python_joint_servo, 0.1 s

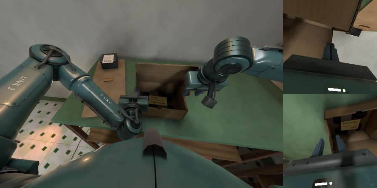R joints 92 51 -84 130 76 -91 76, 408 -168 176, 35 0 -94, -3 100 -1, 39. L joints 89 15 -124 130 1 -112 125, 439 59 142, 98 2 -20, -3 100 -3, 2. Torso joints 410. Base. Head 5 48. Camera 108 8 486, 67 6 -74, 9 -100 0
right.servo_j([1.603, 0.894, -1.465, 2.267, 1.324, -1.583, 1.324])
right.gripper.move(0.039)
left.servo_j([1.561, 0.266, -2.173, 2.261, 0.023, -1.953, 2.188])
left.gripper.move(0.002)
torso.move(0.410)
base.move(0.000, 0.000, 0.000)
head.move(0.088, 0.839)

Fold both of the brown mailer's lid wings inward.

right.servo_j([1.655, 1.000, -1.422, 2.137, 1.541, -1.601, 0.907])
right.gripper.move(0.077)
left.servo_j([1.561, 0.267, -2.175, 2.261, 0.016, -1.957, 2.193])
left.gripper.move(0.000)
torso.move(0.409)
